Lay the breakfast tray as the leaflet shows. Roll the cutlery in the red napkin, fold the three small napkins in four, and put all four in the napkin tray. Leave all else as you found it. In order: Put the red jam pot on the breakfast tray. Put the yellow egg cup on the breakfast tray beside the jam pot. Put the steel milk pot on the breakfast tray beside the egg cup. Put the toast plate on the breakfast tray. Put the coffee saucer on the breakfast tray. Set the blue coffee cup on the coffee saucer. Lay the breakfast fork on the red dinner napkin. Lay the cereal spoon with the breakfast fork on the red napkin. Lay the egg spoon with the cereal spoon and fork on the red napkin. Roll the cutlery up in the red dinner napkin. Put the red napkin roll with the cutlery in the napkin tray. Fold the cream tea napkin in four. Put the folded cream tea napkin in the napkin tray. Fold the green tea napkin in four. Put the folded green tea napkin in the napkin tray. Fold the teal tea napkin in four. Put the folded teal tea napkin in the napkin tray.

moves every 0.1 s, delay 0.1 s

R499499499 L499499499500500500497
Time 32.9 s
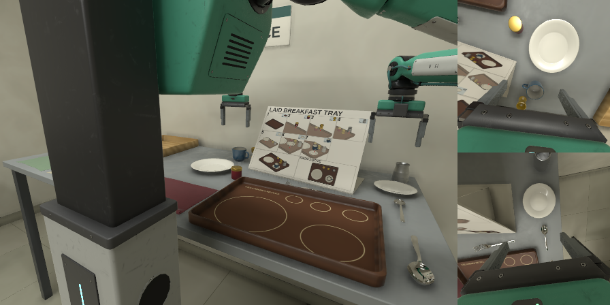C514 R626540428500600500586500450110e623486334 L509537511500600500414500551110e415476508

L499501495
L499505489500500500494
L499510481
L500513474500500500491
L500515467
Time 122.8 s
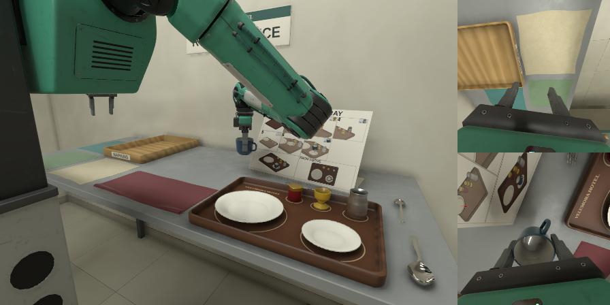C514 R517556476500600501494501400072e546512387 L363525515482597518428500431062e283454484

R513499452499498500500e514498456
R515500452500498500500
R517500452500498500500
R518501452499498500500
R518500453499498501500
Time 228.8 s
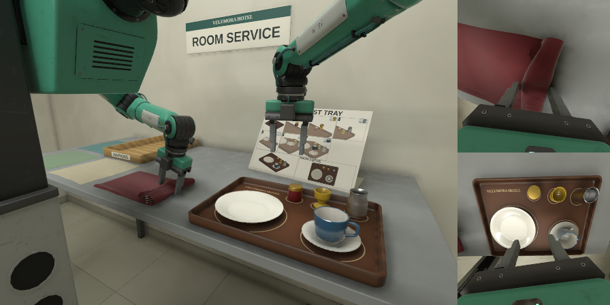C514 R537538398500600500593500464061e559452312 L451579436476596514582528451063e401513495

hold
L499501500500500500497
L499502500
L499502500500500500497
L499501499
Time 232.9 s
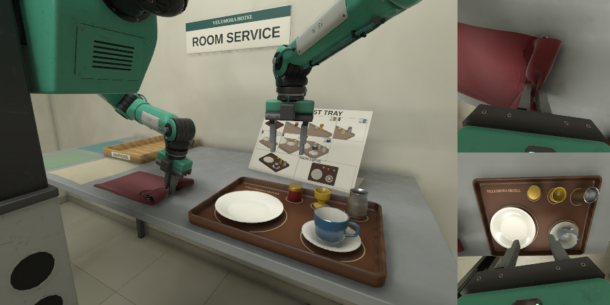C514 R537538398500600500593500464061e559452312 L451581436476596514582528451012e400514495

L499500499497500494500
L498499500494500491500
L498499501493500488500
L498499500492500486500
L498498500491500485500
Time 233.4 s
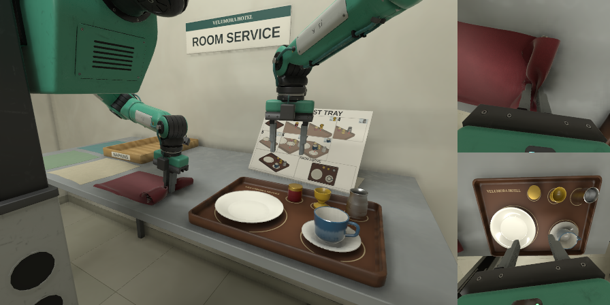C514 R537538398500600500593500464061e559452312 L451581436493600504585508449012e390514499

L498497500491500484500
L499497500491500483497
L499497500491500484500
L498497500491500484497e461497506
L499497499490500484497
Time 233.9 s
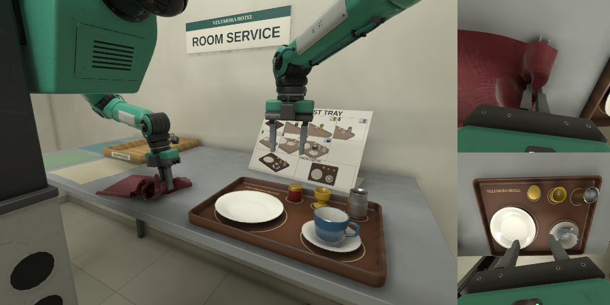C514 R537538398500600500593500464061e559452312 L451580436521597487583475450010e370513504

L498498500490500484497
L499498500491500484500
L499498500491499484500e463498498
L499498500491499484500
L498497500491500484500
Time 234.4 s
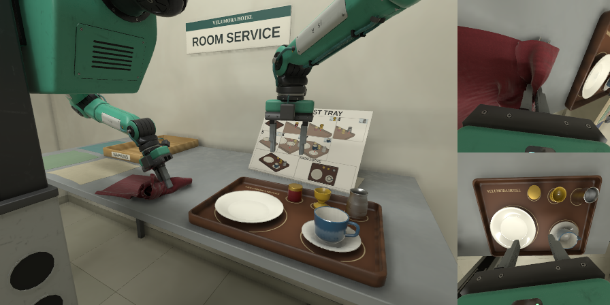C514 R537538398500600500593500464061e559452312 L451579436548583471571444458007e350513503

L498497500491500484500
L498497500491500484500
L498496500491500484500
L498495500490500483500
L498494500490500483500e486496497
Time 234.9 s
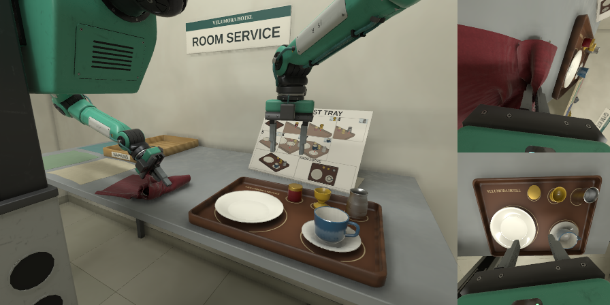C514 R537538398500600500593500464061e559452312 L450578436568560459552420469007e336511501

L499493500491500484500e493495501
L499493500492499485500
L499494500492499487500
L499495500493500489500
L499495500495501491500
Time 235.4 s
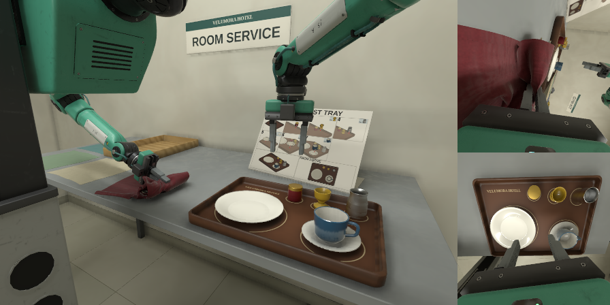C514 R537538398500600500593500464061e559452312 L450575437581535452530406482007e337508503

L498496500496500493500
L498497499497500495500
L498498499498500497500
hold
hold
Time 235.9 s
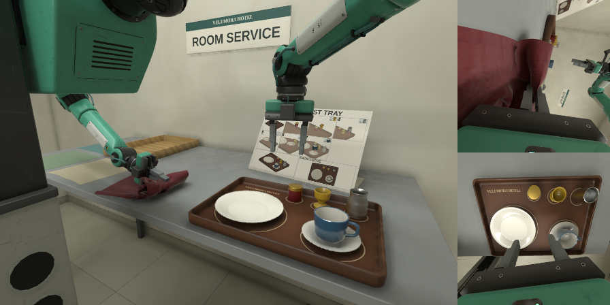C514 R537538398500600500593500464061e559452312 L450574437583526450522403487007e339507505

hold
hold
hold
hold
hold
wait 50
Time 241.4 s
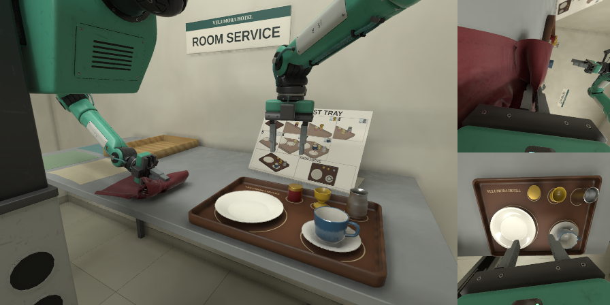C514 R537538398500600500593500464061e559452312 L450574437583526450522403487007e339507505

hold
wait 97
L498499500500500500515
L498499500500500500528
L497500500
L497500501500500500512e497500499
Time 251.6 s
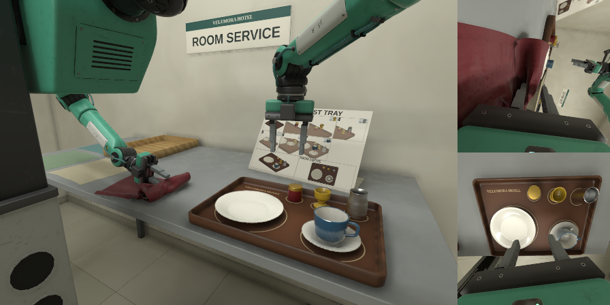C514 R537538398500600500593500464061e559452312 L449574437583526450523403487035e339507505

L497500501
L497499501
hold
hold
hold
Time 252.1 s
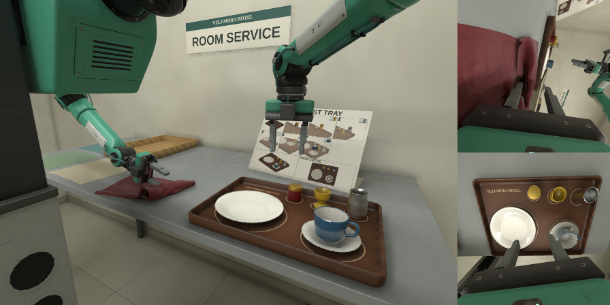C514 R537538398500600500593500464061e559452312 L449574438583526450523404487047e338507504

hold
hold
hold
L491499503
L483497508
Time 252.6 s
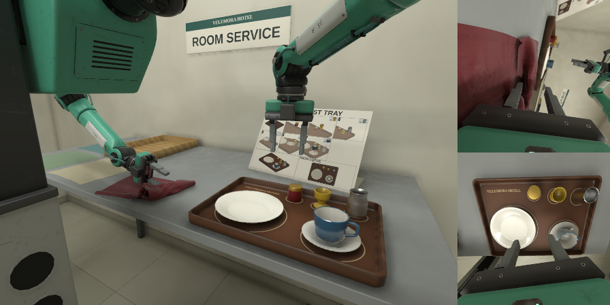C514 R537538398500600500593500464061e559452312 L448574438583526450523403487047e337506505

L479496512
L479496511
L483496509503500504500
L488495506505500509500
L494493503508500513500
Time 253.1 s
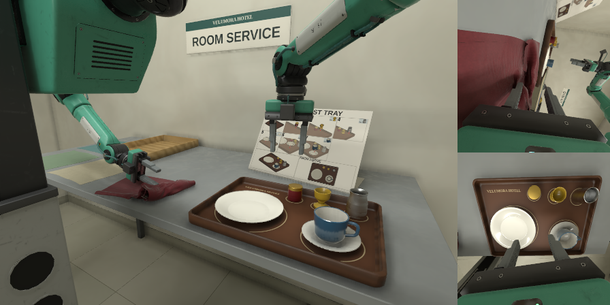C514 R537538398500600500593500464061e559452312 L439572443582531451527405484047e330498507

L496491501509501515503
L496491500509501516503
L496491501510500517500e488502493
L496492500510500517500e495505495
L497492501510500517500e505504501
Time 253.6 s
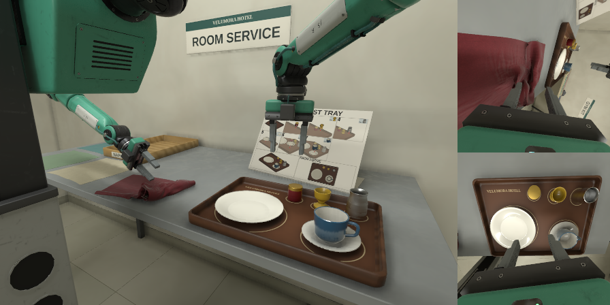C514 R537538398500600500593500464061e559452312 L437568444569560459551420469050e324497505

L500495499510500517500
L503499498510500516505
L504501496509500516500
L505501496509500517500e542510510
L505501495510500517500e549508510
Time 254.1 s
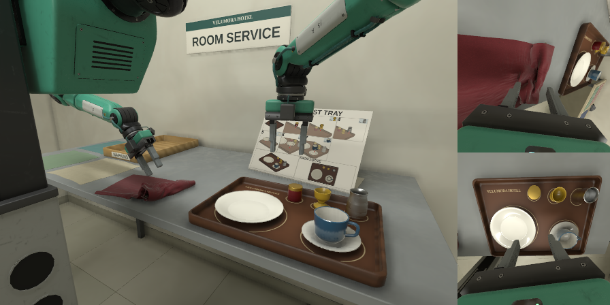C514 R537538398500600500593500464061e559453312 L438567443547584472572445457055e338502508

L505501496510500517505
L505501496510500517500
L505501496510501517503
L505500496510501517500
L505500496510500517500e555502499
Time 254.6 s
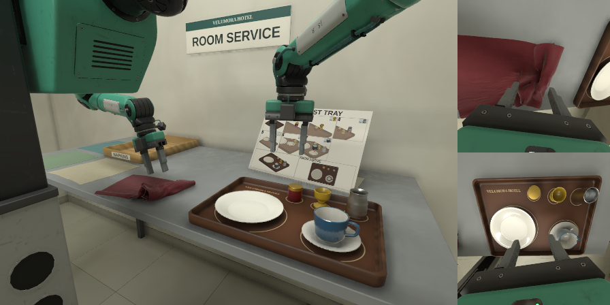C514 R537538398500600500593500464061e559452312 L442567441519597488583477450063e365506509

L504500496510500517500e554501496
L504499497509500516505e551500493
L504499497509500515500e545501491
L504498497508500514500
L503498497507500512500
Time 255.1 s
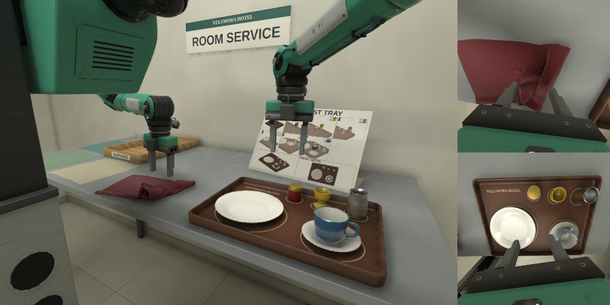C514 R537538398500600500593500464061e559452312 L445567440491599506585511449068e390507505

L502498497506500510500
L501499498504500507500e521497494
L500499499503500505500e517493498
hold
hold
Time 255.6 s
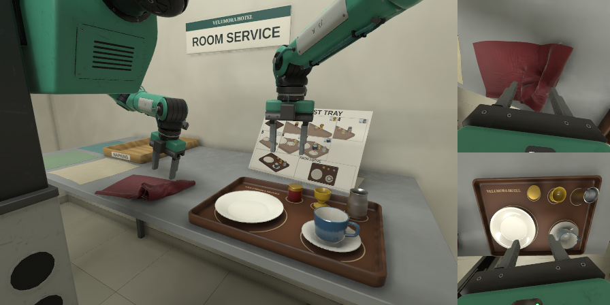C514 R537538398500600500593500464061e559452312 L446567439476596514582528451068e400505502

L499500499
hold
L499499499
hold
L497499499499500498500
L495500499498500496500
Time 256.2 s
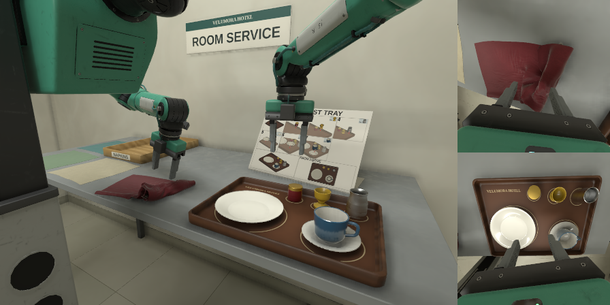C514 R537538398500600500593500464061e559452312 L446567439478597513583526450068e399505502

L491501499496500493500
L488500499494500491500
L486500499493500488497
L485500498493500486500
L483500497492500485496
